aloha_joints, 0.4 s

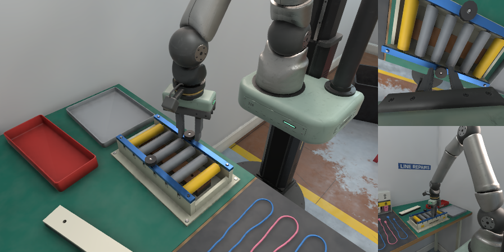R joints -5 17 -5 127 3 37 -29, 430 3 75, 0 0 -100, 46 -89 0, 32. Torso joints 461. Base. Camera 786 392 539, -52 -57 -64, -73 68 -1
[-0.091, 0.292, -0.092, 2.213, 0.044, 0.639, -0.514, 0.29, 0.461, 0.000, 0.000, 0.000]

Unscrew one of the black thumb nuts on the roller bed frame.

[-0.297, 0.304, -0.322, 2.213, 0.158, 0.646, 0.337, 0.29, 0.461, 0.000, 0.000, 0.000]
